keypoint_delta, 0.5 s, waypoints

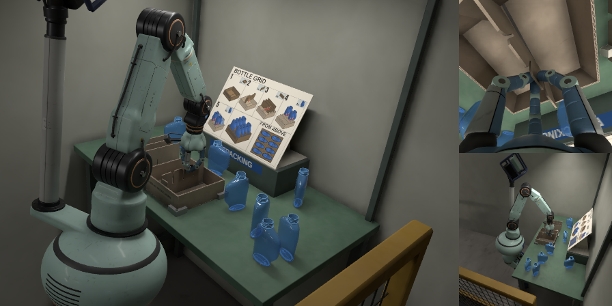R -72 715 1349, -5 100 4, 25 -2 97, 4, tips 0 -10 145, 11 5 146, -7 3 145. Base. Camera 805, 4 43 90, 99 -10 0

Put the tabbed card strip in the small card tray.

R500500500495500479506500521t500490502i507505501m489507502 B500500500
